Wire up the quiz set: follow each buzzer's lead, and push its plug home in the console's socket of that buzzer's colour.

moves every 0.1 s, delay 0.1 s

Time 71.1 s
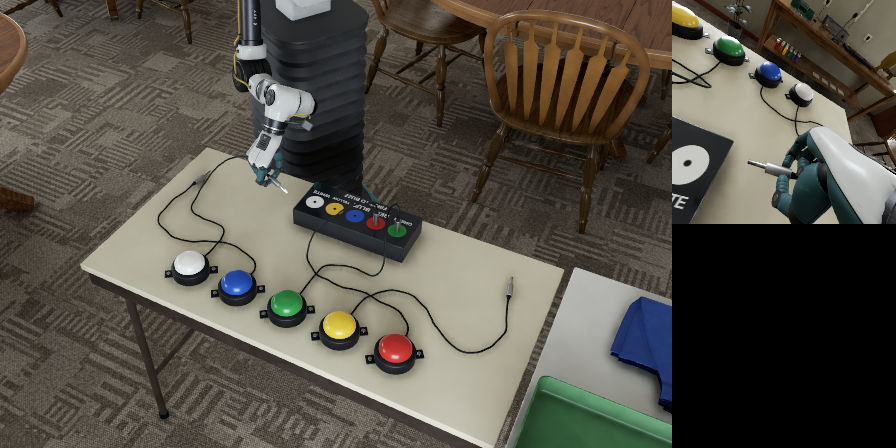C543 R457804619510599505441510420003t517534606i518558608m506545562r490542556l478542551e439776709

R509493494500480503500
R510494495500480503500
R510493495499480503500
R510493495499480503500
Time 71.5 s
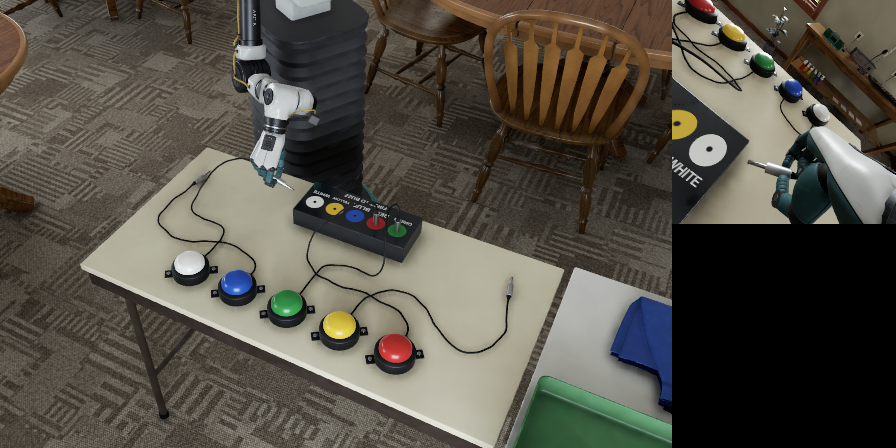C543 R460802616504600508465509407003t517534606i518558608m506545562r490542556l478542551e438776707

R510493495498480504500
R510494495498479504500
R510494496497480504500
R510494496496480505500
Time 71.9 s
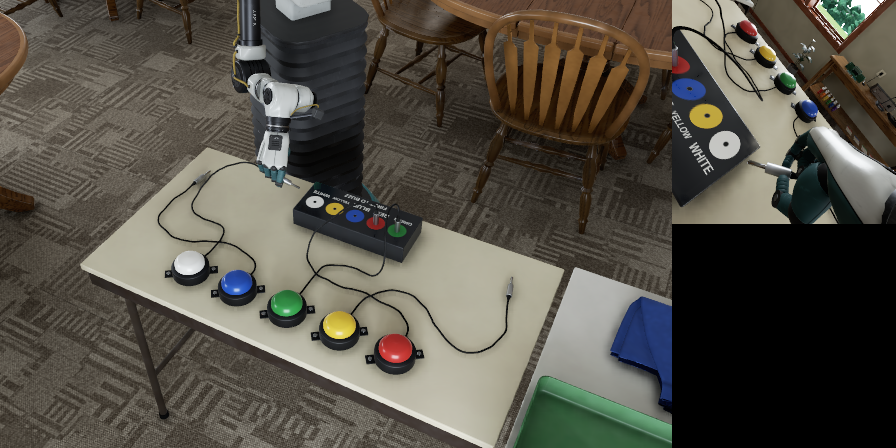C543 R464800614497600506491505401003t517534606i518558608m506545562r490542556l478542551e438775706

R510494496495481505500
R510494496495481505500
R510494497495481505500
R509495497494481506500
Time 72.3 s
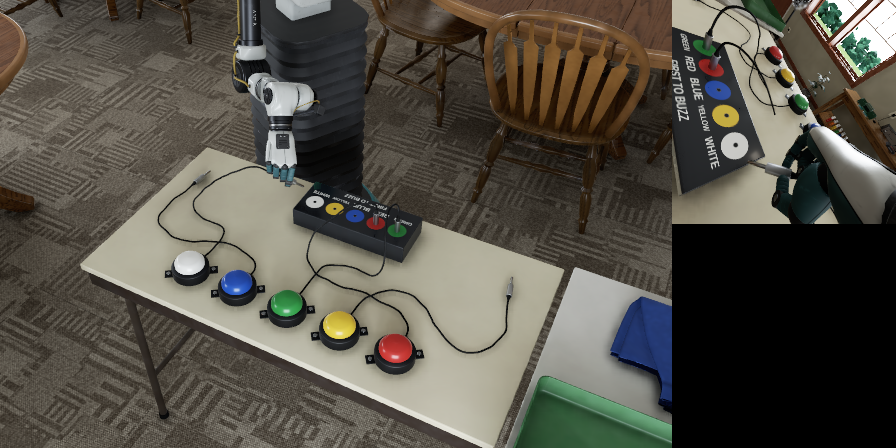C543 R467798612489599498517500402003t517534606i518558608m506545562r490542556l478542551e439775707

R510495497494481506500
R510495498493481507500
R510495498493481507500
R509496498492482507500t500504499i501494497r500501500
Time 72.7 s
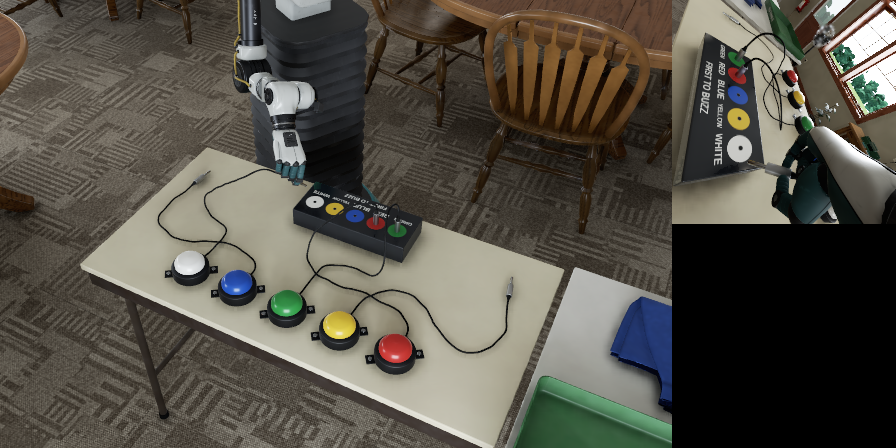C543 R471796610482597486542494409003t517534606i518558608m506545562r490542556l478542551e439776707

R509496498492483507500
R509496498491483507500
R510496498490483507500
R510497499490483508500
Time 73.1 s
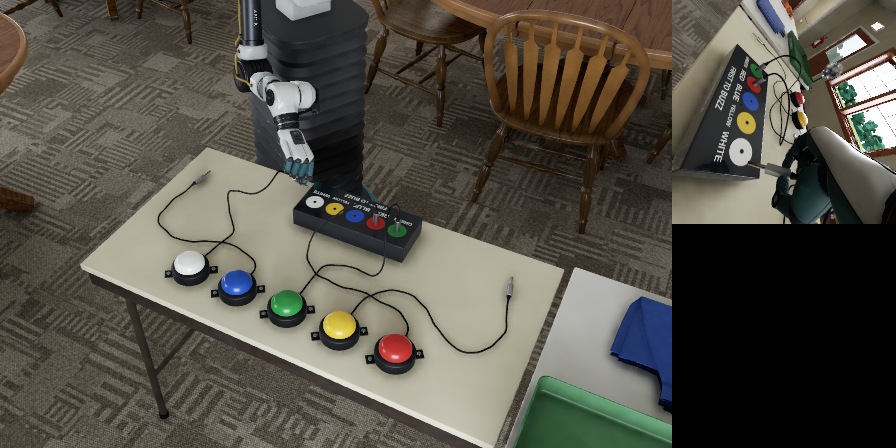C543 R474795608478593471563490423003t517533607i518558608m506545562r490543556l478542551e440776709

R510498499489484508500
R509498499489485508500
R509498499489485508500
R509499500488485509500t501505497
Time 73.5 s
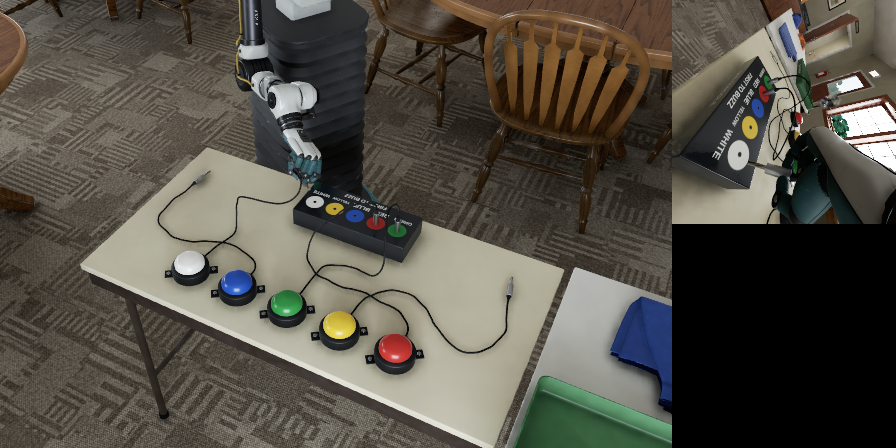C543 R477795606476585453579488440003t517533607i518558608m506545562r490543556l478542551e440777712

R509499500488486509500
R509500501487486509500t501506497i501494497
R509500501487487509500t500505498i501495498
R509502502487487509500t500506498i501494497
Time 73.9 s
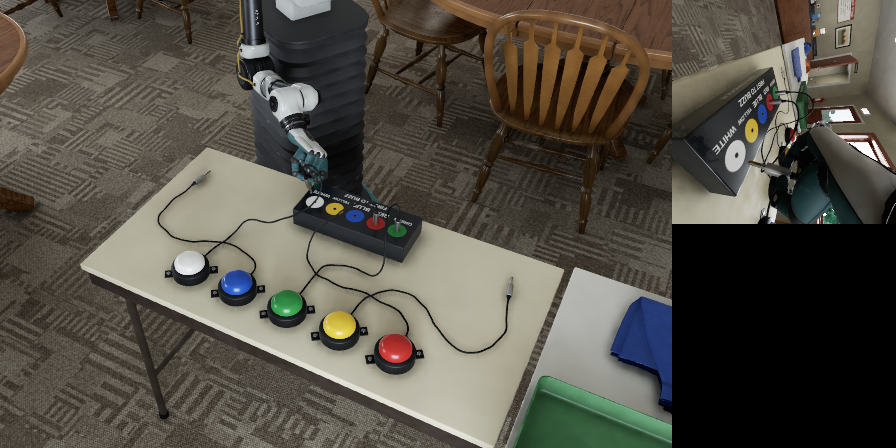C543 R481794606478573435590490458003t518534606i518558608m506545562r490543556l478542551e441778716

R509502502486488509500t500505498i501495497
R508504503487489509500
R507504504488491508500
R506504505491493506500
